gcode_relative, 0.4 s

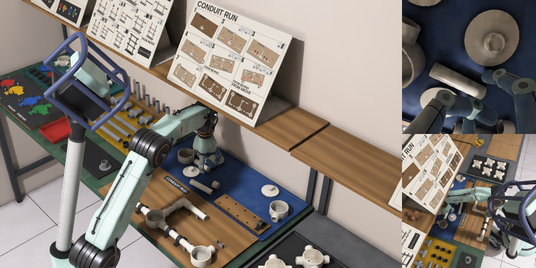R 482 332 21, 0 0 -100, 39 -92 0, 40, tips 0 27 107, 25 14 147, -25 14 147. Base. Camera -88 -1115 1294, 29 76 -58, 93 -36 0

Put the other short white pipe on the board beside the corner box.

G91 G1 X0.0 Y0.1 Z0.1 A-0.1 B0.3 C0.0 S31.8
M100 (index) -8.4 -5.0 -0.1
M100 (middle) 9.3 -5.2 -0.5
